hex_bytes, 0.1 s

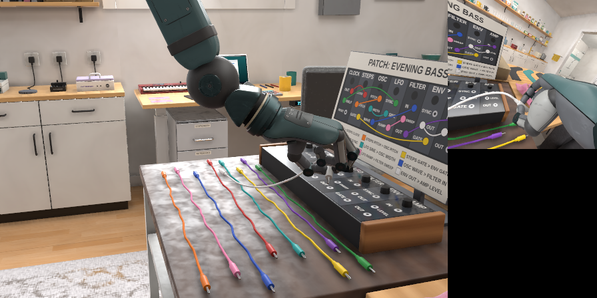R 167 234 652, 39 90 21, 87 -28 -41, 0, tips 18 36 106, 19 56 107, 6 45 62. Camera 1188, 0 28 96, 100 1 0

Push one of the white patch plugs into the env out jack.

8898168117D38B5882FFF800800800800800800800800800
